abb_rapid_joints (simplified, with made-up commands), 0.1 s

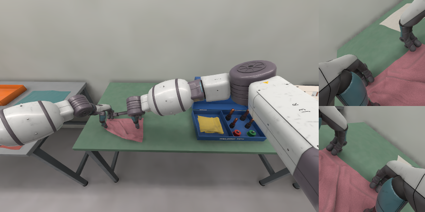R joints 108 14 -112 97 -133 66 -88, 690 141 28, -8 -2 -100, 99 13 -8, 56, tips 21 20 153, 30 97 155, 6 95 154. L joints 79 65 -76 107 48 -53 46, 696 334 28, -7 1 -100, -99 12 7, 56, tips 21 -20 153, 30 -97 154, 6 -96 154. Torso joints 479. Base. Head 0 44. Camera 198 0 646, 72 0 -69, 0 -100 0
T_ROB_R: MoveAbsJ [108.0,13.8,-111.9,96.8,-133.2,65.5,-87.6], v10, fine, tool0;
T_ROB_R: g_MoveTo 55.5;
T_ROB_R: Set_thumb [21.2,20.3,153.0];
T_ROB_R: Set_index [29.7,97.3,154.5];
T_ROB_R: Set_middle [5.9,95.3,154.4];
T_ROB_L: MoveAbsJ [79.0,65.0,-75.9,107.0,48.1,-52.8,45.5], v10, fine, tool0;
T_ROB_L: g_MoveTo 56.0;
T_ROB_L: Set_thumb [20.9,-19.9,153.4];
T_ROB_L: Set_index [30.0,-96.7,154.3];
T_ROB_L: Set_middle [5.6,-95.8,154.2];
Set_torso [479.5];
Set_base [0.0,0.0,0.0];
Set_head [0.0,44.0];

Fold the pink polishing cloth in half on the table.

T_ROB_R: MoveAbsJ [107.5,13.7,-112.4,98.0,-136.7,66.6,-84.7], v50, fine, tool0;
T_ROB_R: g_MoveTo 54.8;
T_ROB_R: Set_thumb [21.1,20.1,153.8];
T_ROB_R: Set_index [30.0,96.0,154.3];
T_ROB_R: Set_middle [5.9,95.2,154.4];
T_ROB_L: MoveAbsJ [77.6,65.7,-75.8,108.2,45.0,-50.6,47.2], v60, fine, tool0;
T_ROB_L: g_MoveTo 56.1;
T_ROB_L: Set_thumb [20.9,-20.3,152.8];
T_ROB_L: Set_index [29.9,-96.6,154.2];
T_ROB_L: Set_middle [5.5,-95.8,154.2];
Set_base [0.0,0.1,0.0];
